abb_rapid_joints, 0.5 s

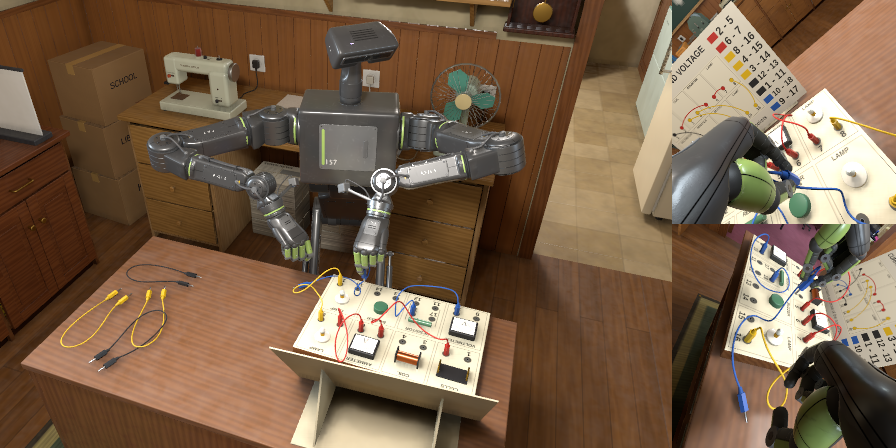R joints 86 62 -97 137 64 -51 29, 349 -121 890, -1 0 -100, 60 80 -1, 12, tips 17 28 107, 18 66 108, 6 43 74, -10 41 66, -21 39 60. L joints 108 35 -110 126 58 -67 85, 429 63 939, 0 0 -100, -96 27 0, 0, tips 12 -39 124, 16 -59 125, 7 -45 62, -10 -43 56, -22 -41 51. Torso joints 378. Base. Camera 1494 65 1827, -81 -6 -58, -8 100 1
T_ROB_R: MoveAbsJ [85.9,61.7,-97.4,136.7,63.7,-50.6,29.4], vmax, fine, tool0;
T_ROB_R: g_MoveTo 11.6;
T_ROB_R: Set_thumb [17.3,28.2,106.8];
T_ROB_R: Set_index [17.7,66.4,107.7];
T_ROB_R: Set_middle [5.8,43.2,74.5];
T_ROB_R: Set_ring [-10.2,40.5,65.9];
T_ROB_R: Set_little [-21.2,39.4,59.6];
T_ROB_L: MoveAbsJ [108.3,35.1,-110.1,126.2,58.3,-66.5,85.5], vmax, fine, tool0;
T_ROB_L: g_MoveTo 0.0;
T_ROB_L: Set_thumb [11.5,-38.6,123.9];
T_ROB_L: Set_index [16.2,-59.0,125.2];
T_ROB_L: Set_middle [6.6,-45.0,62.2];
T_ROB_L: Set_ring [-10.0,-43.0,55.6];
T_ROB_L: Set_little [-21.7,-41.4,50.9];
Set_torso [377.9];
Set_base [0.0,0.0,0.0];

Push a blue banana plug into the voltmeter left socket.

T_ROB_R: MoveAbsJ [78.9,52.6,-94.9,143.8,38.7,-79.4,80.2], vmax, fine, tool0;
T_ROB_R: g_MoveTo 11.9;
T_ROB_R: Set_index [18.2,66.5,107.7];
T_ROB_R: Set_middle [5.8,43.3,73.8];
T_ROB_R: Set_ring [-10.2,40.4,65.5];
T_ROB_R: Set_little [-20.9,39.5,59.6];
T_ROB_L: MoveAbsJ [108.1,35.0,-110.2,126.2,58.0,-66.5,85.7], vmax, fine, tool0;
T_ROB_L: Set_thumb [18.0,-60.9,114.7];
T_ROB_L: Set_index [19.7,-38.4,116.4];
T_ROB_L: Set_middle [6.5,-45.0,62.1];
T_ROB_L: Set_ring [-10.1,-43.2,55.2];
T_ROB_L: Set_little [-21.0,-40.6,51.7];
Set_torso [379.6];
